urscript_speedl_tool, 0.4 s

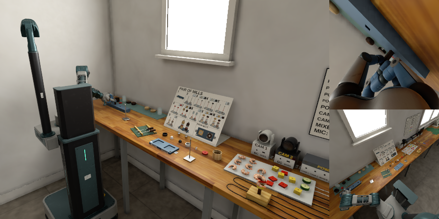R -510 636 2082, 62 48 62, -71 0 71, 9, tips 0 -13 157, -23 0 98, 0 14 157, 14 0 132. Base. Camera 1558, 1 33 94, 100 -2 0

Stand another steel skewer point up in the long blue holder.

speedl(in_tool([0.035, 0.001, 0.018, 0.00, 0.00, 0.00]), a=5)
rq_move(255)
set_thumb([0.000, 0.000, 0.000])
set_index([0.000, 0.000, 0.000])
set_middle([0.000, 0.000, 0.000])
set_ring([0.000, 0.000, 0.000])
set_base([0.000, 0.000, 0.000])
